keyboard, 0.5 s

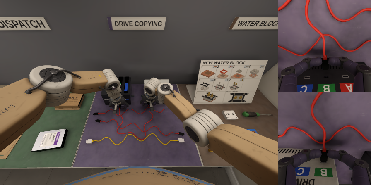R 63 620 406, -1 98 19, -100 -1 -2, 10, tips 0 -14 130, 0 13 130. L -127 627 388, 1 99 16, -100 1 0, 10, tips 0 15 129, 0 -12 130. Base. Head 0 50. Camera 658, 0 77 64, 100 0 0

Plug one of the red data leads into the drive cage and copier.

R> x10 L> r6 w1 x10
